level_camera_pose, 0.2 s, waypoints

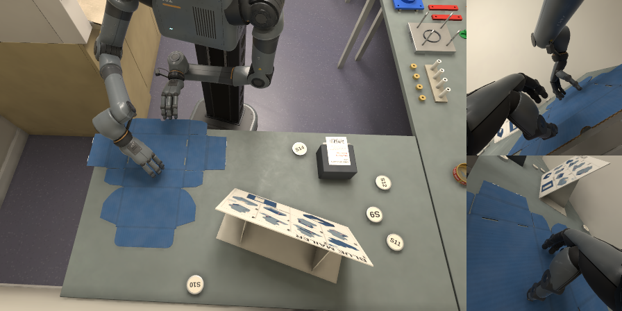R -325 986 425, 1 100 0, 77 -1 -64, 85, tips 17 -4 124, 28 97 125, 6 98 125, -17 97 121. L -263 954 615, -4 68 -73, 3 73 68, 56, tips 17 -11 123, 27 -83 124, 6 -83 125, -16 -83 121. Base. Camera 1020, -1 91 41, 100 1 0
R419746356501600500577499436085t500500500i500500500m500500500r500500500 L434738404496568427503573568056t500500500i500500500m500500500r500500500 B500500500

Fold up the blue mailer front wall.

R423748357501600500577499436085 L433745411497567426503575567056
